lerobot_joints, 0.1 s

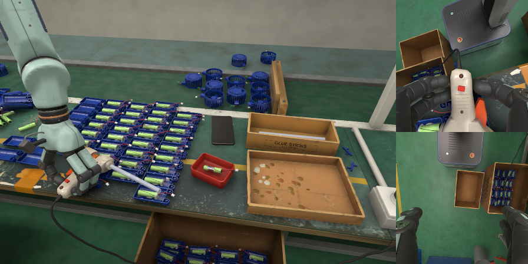R joints -33 41 -1 96 -38 65 -62, 530 48 257, 0 0 -100, 0 100 0, 152, tips 0 -92 177, 15 90 178, -15 90 178. L joints 93 26 20 141 -35 13 -62, 162 451 24, 7 -28 -96, -97 22 -13, 41, tips 0 32 159, 15 -32 160, -15 -32 160. Torso joints 530. Camera 551 78 528, -14 78 -61, 98 17 -1
{"right_j1.pos": -33.5, "right_j2.pos": 40.8, "right_j3.pos": -0.5, "right_j4.pos": 96.3, "right_j5.pos": -37.8, "right_j6.pos": 65.4, "right_j7.pos": -61.5, "right_grip.pos": 100, "right_thumb_x.pos": 0.0, "right_thumb_y.pos": -91.8, "right_thumb_z.pos": 176.7, "right_index_x.pos": 15.2, "right_index_y.pos": 90.1, "right_index_z.pos": 178.2, "right_middle_x.pos": -15.2, "right_middle_y.pos": 90.1, "right_middle_z.pos": 178.2, "left_j1.pos": 92.9, "left_j2.pos": 26.4, "left_j3.pos": 19.8, "left_j4.pos": 140.9, "left_j5.pos": -35.1, "left_j6.pos": 12.7, "left_j7.pos": -62.1, "left_grip.pos": 27, "left_thumb_x.pos": 0.0, "left_thumb_y.pos": 32.0, "left_thumb_z.pos": 158.7, "left_index_x.pos": 15.2, "left_index_y.pos": -31.8, "left_index_z.pos": 160.4, "left_middle_x.pos": -15.2, "left_middle_y.pos": -31.8, "left_middle_z.pos": 160.4, "t1.pos": 529.8}

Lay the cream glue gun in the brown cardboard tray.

{"right_j1.pos": -33.5, "right_j2.pos": 40.8, "right_j3.pos": -0.5, "right_j4.pos": 96.3, "right_j5.pos": -37.8, "right_j6.pos": 65.4, "right_j7.pos": -61.5, "right_grip.pos": 100, "right_thumb_x.pos": 0.0, "right_thumb_y.pos": -91.7, "right_thumb_z.pos": 176.7, "right_index_x.pos": 15.2, "right_index_y.pos": 90.1, "right_index_z.pos": 178.2, "right_middle_x.pos": -15.2, "right_middle_y.pos": 90.1, "right_middle_z.pos": 178.2, "left_j1.pos": 92.9, "left_j2.pos": 26.4, "left_j3.pos": 19.8, "left_j4.pos": 140.9, "left_j5.pos": -35.1, "left_j6.pos": 12.7, "left_j7.pos": -62.1, "left_grip.pos": 23, "left_thumb_x.pos": 0.0, "left_thumb_y.pos": 29.1, "left_thumb_z.pos": 158.7, "left_index_x.pos": 15.2, "left_index_y.pos": -26.8, "left_index_z.pos": 160.4, "left_middle_x.pos": -15.2, "left_middle_y.pos": -26.8, "left_middle_z.pos": 160.4, "t1.pos": 529.9}
